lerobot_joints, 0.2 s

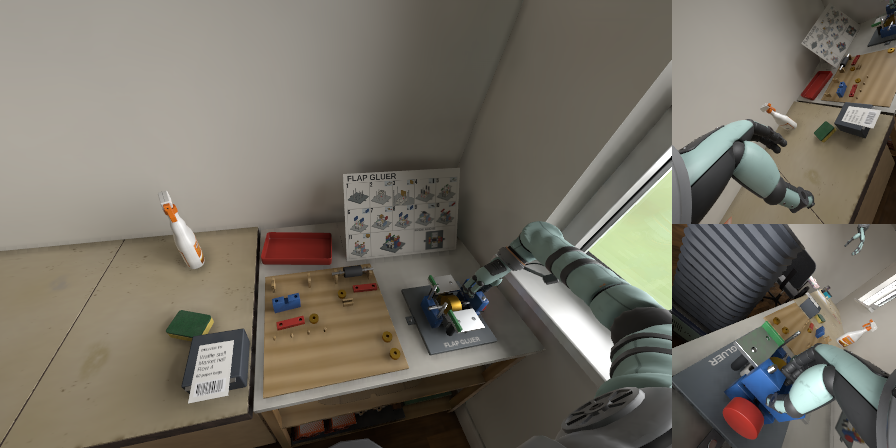R joints 11 68 -7 58 143 -107 -78, 342 -557 813, 2 1 -100, 15 99 1, 15, tips 13 25 105, 17 53 105, 4 53 105. L joints -14 87 44 122 129 -89 26, 358 379 1119, 0 0 -100, -87 50 0, 64, tips 13 -1 104, 17 -78 106, 3 -77 105. Torso joints 264. Base. Head -22 36. Camera 127 -33 1399, 69 -30 -66, -37 -93 4
{"right_j1.pos": 10.7, "right_j2.pos": 67.9, "right_j3.pos": -7.1, "right_j4.pos": 57.7, "right_j5.pos": 142.6, "right_j6.pos": -107.0, "right_j7.pos": -77.8, "right_grip.pos": 18, "right_thumb_x.pos": 12.8, "right_thumb_y.pos": 25.4, "right_thumb_z.pos": 104.5, "right_index_x.pos": 17.2, "right_index_y.pos": 53.0, "right_index_z.pos": 104.7, "right_middle_x.pos": 3.9, "right_middle_y.pos": 52.6, "right_middle_z.pos": 104.8, "left_j1.pos": -13.8, "left_j2.pos": 87.0, "left_j3.pos": 44.3, "left_j4.pos": 122.5, "left_j5.pos": 128.8, "left_j6.pos": -89.5, "left_j7.pos": 26.0, "left_grip.pos": 79, "left_thumb_x.pos": 12.8, "left_thumb_y.pos": -1.3, "left_thumb_z.pos": 104.5, "left_index_x.pos": 17.4, "left_index_y.pos": -78.1, "left_index_z.pos": 105.6, "left_middle_x.pos": 3.0, "left_middle_y.pos": -77.4, "left_middle_z.pos": 104.9, "t1.pos": 263.9, "forward.pos": 0.0, "left.pos": 0.0, "turn_left.pos": 0.0, "pan.pos": -22.0, "tilt.pos": 35.9}

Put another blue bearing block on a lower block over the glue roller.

{"right_j1.pos": 11.4, "right_j2.pos": 66.6, "right_j3.pos": -7.5, "right_j4.pos": 56.2, "right_j5.pos": 141.3, "right_j6.pos": -106.7, "right_j7.pos": -79.0, "right_grip.pos": 0, "right_thumb_x.pos": 14.0, "right_thumb_y.pos": 42.8, "right_thumb_z.pos": 98.8, "right_index_x.pos": 16.9, "right_index_y.pos": 44.3, "right_index_z.pos": 101.9, "right_middle_x.pos": 4.1, "right_middle_y.pos": 44.9, "right_middle_z.pos": 101.3, "left_j1.pos": -13.9, "left_j2.pos": 87.0, "left_j3.pos": 44.3, "left_j4.pos": 122.5, "left_j5.pos": 128.8, "left_j6.pos": -89.5, "left_j7.pos": 26.0, "left_grip.pos": 79, "left_thumb_x.pos": 12.9, "left_thumb_y.pos": -1.2, "left_thumb_z.pos": 104.5, "left_index_x.pos": 17.3, "left_index_y.pos": -78.1, "left_index_z.pos": 105.6, "left_middle_x.pos": 3.0, "left_middle_y.pos": -77.4, "left_middle_z.pos": 104.8, "t1.pos": 264.0, "forward.pos": 0.0, "left.pos": 0.0, "turn_left.pos": 0.0, "pan.pos": -21.8, "tilt.pos": 36.0}
